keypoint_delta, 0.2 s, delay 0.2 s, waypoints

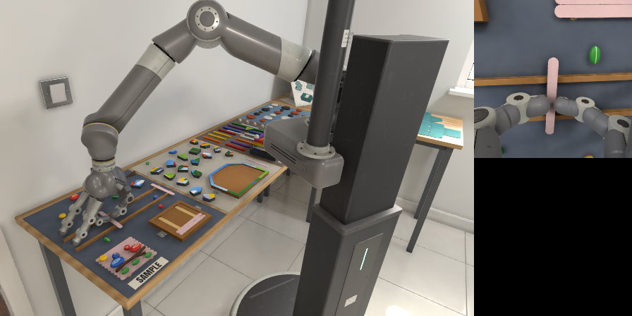R -356 596 735, -4 100 -5, -60 -6 -79, 4, tips 0 -16 158, 30 118 163, 0 11 160, -30 121 160. Base. Camera 1414, 2 45 89, 100 -4 0

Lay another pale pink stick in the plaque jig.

R500494500499499496504500503t500500500i500502498m500499500r500495504 B500500500
